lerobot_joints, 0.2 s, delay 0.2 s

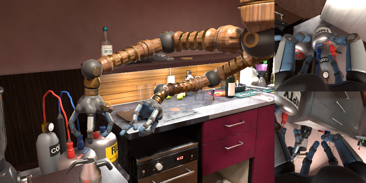R joints 13 58 -91 93 94 -33 -101, 528 365 339, -16 89 -43, -89 5 45, 139, tips 0 -141 158, 18 0 179, 0 18 179, -18 0 179. L joints -20 91 103 99 -81 -75 -125, 672 518 340, 13 0 -99, -72 69 -9, 96, tips 0 58 179, 58 0 179, 0 -58 179, -58 0 179. Torso joints 399. Base. Camera -98 1109 720, 63 -75 -21, -77 -64 -4
{"right_j1.pos": 13.0, "right_j2.pos": 58.0, "right_j3.pos": -90.5, "right_j4.pos": 92.5, "right_j5.pos": 93.9, "right_j6.pos": -33.2, "right_j7.pos": -101.3, "right_grip.pos": 71, "right_thumb_x.pos": 0.0, "right_thumb_y.pos": -141.4, "right_thumb_z.pos": 157.9, "right_index_x.pos": 17.5, "right_index_y.pos": 0.0, "right_index_z.pos": 179.0, "right_middle_x.pos": 0.0, "right_middle_y.pos": 17.6, "right_middle_z.pos": 179.0, "right_ring_x.pos": -17.5, "right_ring_y.pos": 0.0, "right_ring_z.pos": 179.1, "left_j1.pos": -19.8, "left_j2.pos": 91.2, "left_j3.pos": 102.9, "left_j4.pos": 99.5, "left_j5.pos": -80.9, "left_j6.pos": -75.5, "left_j7.pos": -125.0, "left_grip.pos": 49, "left_thumb_x.pos": 0.0, "left_thumb_y.pos": 57.8, "left_thumb_z.pos": 178.9, "left_index_x.pos": 57.7, "left_index_y.pos": 0.0, "left_index_z.pos": 179.0, "left_middle_x.pos": 0.0, "left_middle_y.pos": -57.7, "left_middle_z.pos": 179.0, "left_ring_x.pos": -57.7, "left_ring_y.pos": 0.0, "left_ring_z.pos": 179.0, "t1.pos": 399.2, "forward.pos": 0.0, "left.pos": 0.0, "turn_left.pos": 0.0}

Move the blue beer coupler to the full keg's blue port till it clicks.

{"right_j1.pos": 13.0, "right_j2.pos": 58.0, "right_j3.pos": -90.4, "right_j4.pos": 92.5, "right_j5.pos": 94.0, "right_j6.pos": -33.3, "right_j7.pos": -101.3, "right_grip.pos": 71, "right_thumb_x.pos": 0.0, "right_thumb_y.pos": -141.5, "right_thumb_z.pos": 157.7, "right_index_x.pos": 17.4, "right_index_y.pos": 0.0, "right_index_z.pos": 178.4, "right_middle_x.pos": 0.0, "right_middle_y.pos": 17.4, "right_middle_z.pos": 178.4, "right_ring_x.pos": -17.4, "right_ring_y.pos": 0.0, "right_ring_z.pos": 178.4, "left_j1.pos": -19.6, "left_j2.pos": 90.8, "left_j3.pos": 103.0, "left_j4.pos": 98.6, "left_j5.pos": -80.8, "left_j6.pos": -75.3, "left_j7.pos": -124.3, "left_grip.pos": 46, "left_thumb_x.pos": 0.0, "left_thumb_y.pos": 53.8, "left_thumb_z.pos": 178.9, "left_index_x.pos": 53.7, "left_index_y.pos": 0.0, "left_index_z.pos": 179.0, "left_middle_x.pos": 0.0, "left_middle_y.pos": -53.7, "left_middle_z.pos": 179.0, "left_ring_x.pos": -53.7, "left_ring_y.pos": 0.0, "left_ring_z.pos": 179.0, "t1.pos": 399.1, "forward.pos": 0.1, "left.pos": -0.2, "turn_left.pos": 0.0}
